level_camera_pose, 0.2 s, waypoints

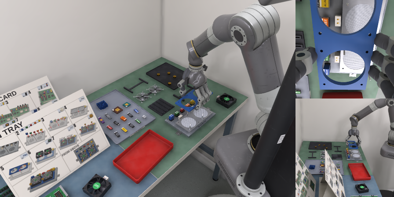R 203 761 934, 1 100 0, 70 -1 -71, 85, tips 0 -56 176, 30 52 178, 0 53 178, -30 53 178. Base. Camera 885, -2 63 78, 100 3 0
R551690483501600500570499429085t500500500i500500500m500500500r500500500 B500500500

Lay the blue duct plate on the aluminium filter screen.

R551693474502600499570498428070t500514499i500492499m500492500r500491500
